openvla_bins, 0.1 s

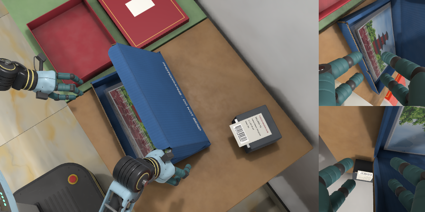R 47 158 1052, 51 0 86, -57 -75 33, 51, tips 18 -34 131, 19 34 131, -19 33 131, -19 -34 131. L -259 -51 1139, 74 15 66, 67 -27 -69, 26, tips 19 21 131, 19 -21 131, -19 -21 131, -19 21 131. Base. Camera 1221, 1 -30 -95

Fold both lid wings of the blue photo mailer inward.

130 126 128 131 127 136 116 128 128 128 128 128 128 128 128 128 128 128 128 128 128 128 128 128 128 58 128 128 128 128 128 128 128 128 128 128 128 128 128 128 128
